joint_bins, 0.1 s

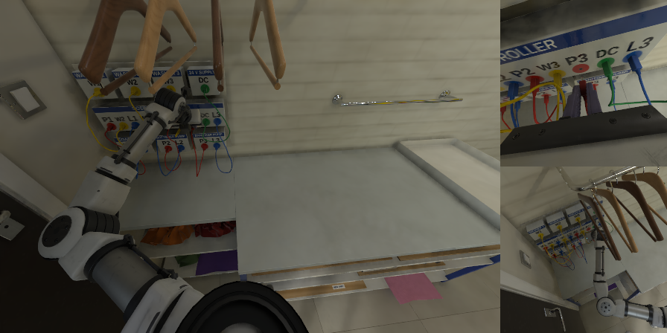R joints -61 88 68 91 -67 -72 -28, 910 165 271, 71 -1 -70, -1 -100 0, 12. Torso joints 572. Base. Camera 253 -9 611, 74 -8 -67, -11 -99 0

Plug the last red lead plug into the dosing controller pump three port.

128 128 128 128 128 128 128 0 128 128 128 128
